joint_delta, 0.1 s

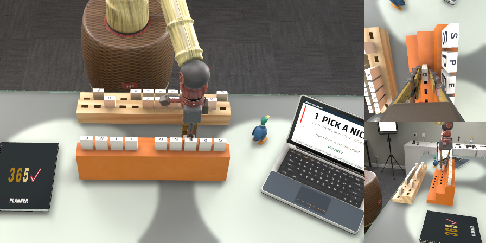R joints -15 23 22 73 0 61 -71, 675 178 121, 0 0 -100, 100 -6 0, 23. Torso joints 319. Camera 1821 -1 1590, -63 9 -77, 8 100 4

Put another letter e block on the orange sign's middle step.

R500500500500500500500506
